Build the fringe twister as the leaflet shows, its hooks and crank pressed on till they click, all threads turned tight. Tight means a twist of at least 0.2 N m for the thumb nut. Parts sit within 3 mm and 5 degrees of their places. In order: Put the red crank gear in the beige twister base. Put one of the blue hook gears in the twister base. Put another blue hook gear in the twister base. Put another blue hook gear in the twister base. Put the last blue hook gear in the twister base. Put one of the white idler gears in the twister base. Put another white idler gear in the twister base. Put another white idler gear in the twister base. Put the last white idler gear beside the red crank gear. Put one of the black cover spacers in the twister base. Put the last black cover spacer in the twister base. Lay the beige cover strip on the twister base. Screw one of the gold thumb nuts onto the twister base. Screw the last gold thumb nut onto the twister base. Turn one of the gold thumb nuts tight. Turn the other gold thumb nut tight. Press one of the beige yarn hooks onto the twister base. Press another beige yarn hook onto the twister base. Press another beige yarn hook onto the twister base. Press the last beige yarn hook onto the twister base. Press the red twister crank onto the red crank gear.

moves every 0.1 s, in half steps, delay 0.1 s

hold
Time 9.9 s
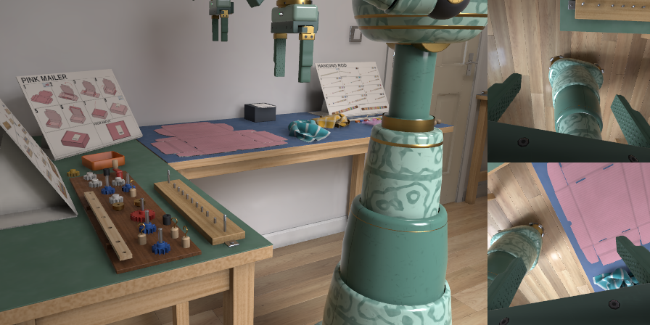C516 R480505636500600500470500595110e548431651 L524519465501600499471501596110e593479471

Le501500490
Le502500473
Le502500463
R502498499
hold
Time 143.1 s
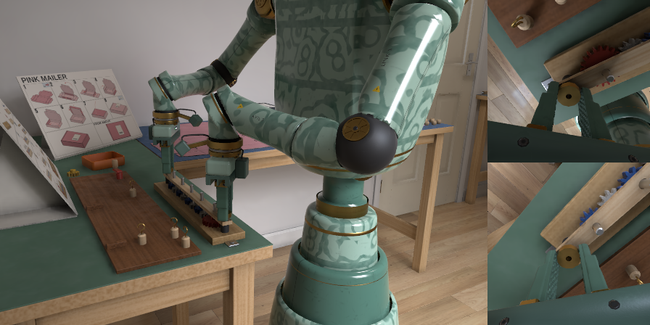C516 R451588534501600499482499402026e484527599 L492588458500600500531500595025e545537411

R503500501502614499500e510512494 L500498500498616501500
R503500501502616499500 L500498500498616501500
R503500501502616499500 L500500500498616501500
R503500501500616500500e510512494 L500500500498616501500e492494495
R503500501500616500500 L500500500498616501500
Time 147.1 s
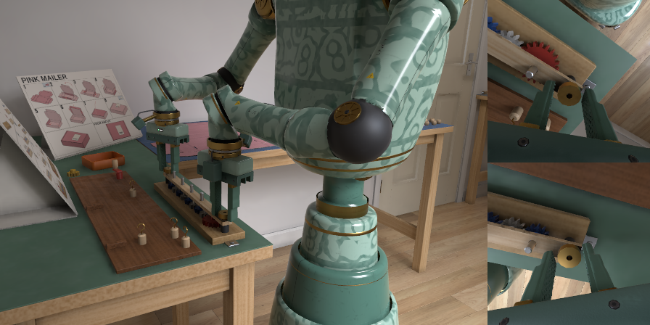C516 R451588534501600500411501546034e489533596 L492588458500600500582500442034e541531406

R500500500499384498500 L500498500500384500500
R500500500500384500500 L502500499502384499500
R500500500500384500500e492492505 L500500500502384499500
R502498499500384500500 L500498500500384500500
R503498501500386500500 L501500502500386500500e509514514
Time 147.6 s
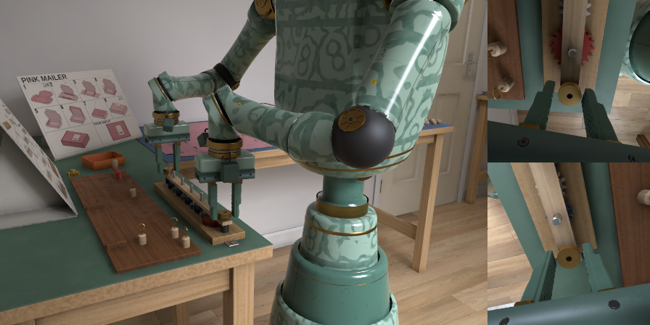C516 R451588534501600500415501447034e486530597 L492588458500600500591500541034e543534408

R501498502498384501500 L501500502502384499500
R500500500497384499500e493492504 L500500500502384499500
R500500500500384500500 L500498500500384500500
R500500500500386500500 L500498500500384500500
R500498500500384500500e493492504 L500498500502384499500
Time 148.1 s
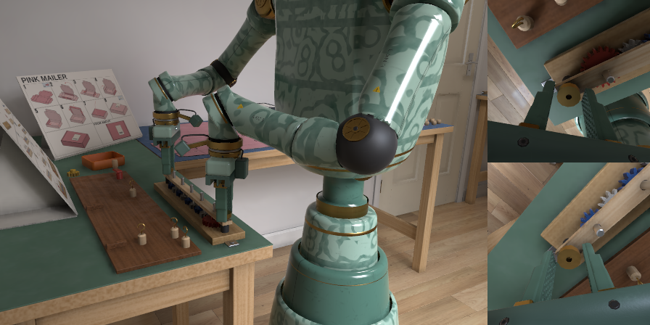C516 R451588535501600500504500400034e484528599 L492588458500600500510500600034e545537411

R500498500500384500500 L502500499502384499500e512514516
R500500500500384500500 L502500499500384500500
R500500500500386500500 L501500502500384500500
R500498500499386498500e493492504 L501500502500386500500
R500498500499392498500 L500500500500392500500
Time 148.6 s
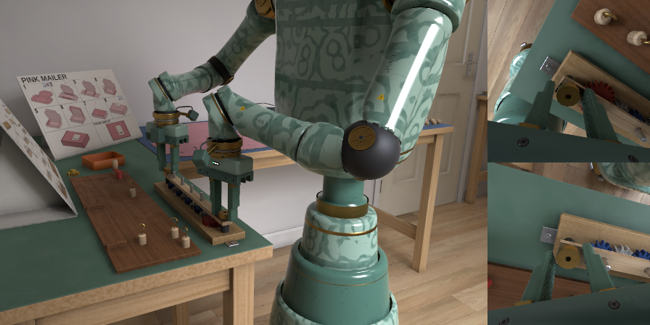C516 R451588534501600500588499453034e482525599 L492588458500600500419500558034e548540414

R501498502498432501500 L500498500500432500500
R501500502498472501500 L500498500500472500500
hold
hold
R502498499500502500466 L500500500500502500466
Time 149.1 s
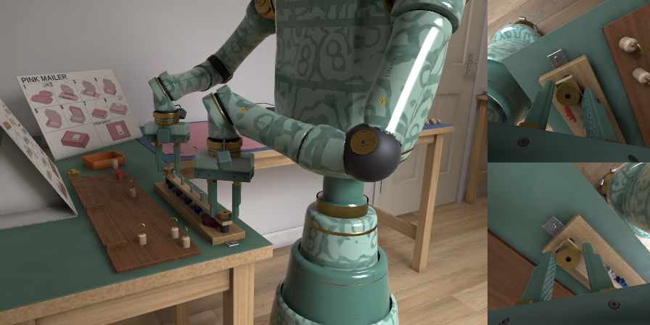C516 R451588535501600499600499493034e481524600 L492588458500600500402500520034e549542416

hold
hold
R502500499
R502500499502506499500 L500500500501508502500
R502500499502544499500 L500500500501544502500
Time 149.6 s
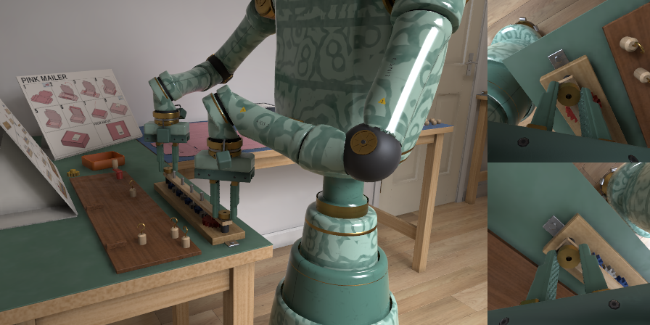C516 R451588535500600499600500492026e481524600 L492588458501600500402501522025e549542416

R502500499500584500500e508510497 L500500500500584500500
R502500499500608500500 L500500500498606501500
R502500499500612500500 L500500500498610501500
R502500499500612500500e511510498 L500500500500612500500e494490490
R502500499500610500500 L500500500500610500500
